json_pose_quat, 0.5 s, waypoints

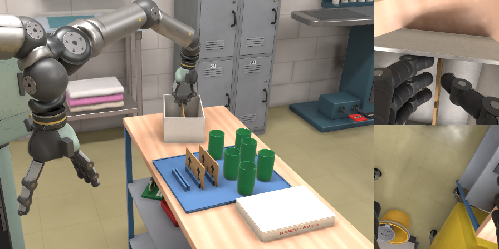R 409 -36 1052, 0 0 -100, 0 100 0, 126, tips 0 -75 145, 23 74 147, 0 74 147, -23 74 147. L -51 860 836, -9 -9 -99, 71 69 -12, 8, tips 0 14 145, 23 -12 147, 0 -12 147, -23 -12 147. Base. Camera 1080 -439 1569, -58 69 -44, 75 66 3
{"right": {"position": [0.409, -0.036, 1.052], "rotation": [0.001, 0.000, -1.000, 0.001], "gripper": 0.126, "thumb": [0.000, -0.075, 0.145], "index": [0.023, 0.074, 0.147], "middle": [0.000, 0.074, 0.147], "ring": [-0.023, 0.074, 0.147]}, "left": {"position": [-0.051, 0.860, 0.836], "rotation": [0.023, -0.386, -0.920, 0.058], "gripper": 0.008, "thumb": [0.000, 0.014, 0.145], "index": [0.023, -0.012, 0.147], "middle": [0.000, -0.012, 0.147], "ring": [-0.023, -0.012, 0.147]}, "base": [0.000, 0.000, 0.000]}

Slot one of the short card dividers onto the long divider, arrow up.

{"right": {"rotation": [0.001, 0.000, -1.000, 0.000]}, "left": {"position": [-0.052, 0.861, 0.838], "rotation": [0.023, -0.385, -0.921, 0.056], "gripper": 0.015, "thumb": [0.000, 0.018, 0.145], "index": [0.023, -0.016, 0.147], "middle": [0.000, -0.016, 0.147], "ring": [-0.023, -0.016, 0.147]}}
